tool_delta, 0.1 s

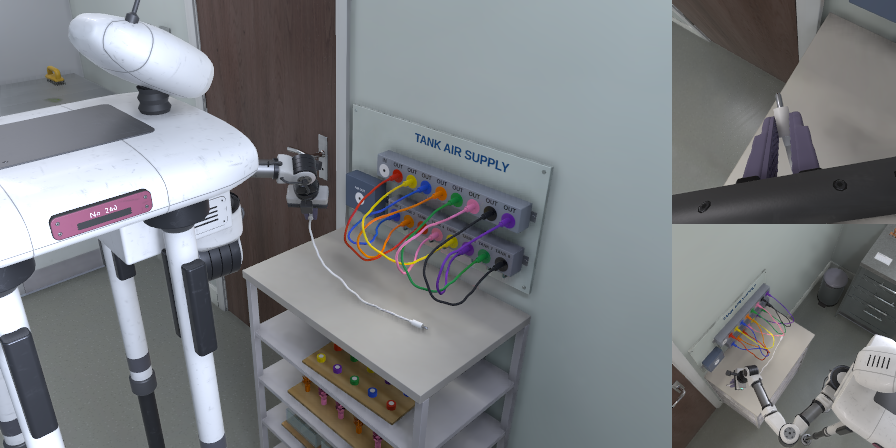R -74 804 1562, 5 85 52, 100 0 -9, 12. Base. Camera 924, 0 47 88, 100 0 0

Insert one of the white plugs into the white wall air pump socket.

R505517495491501517488 B500500500
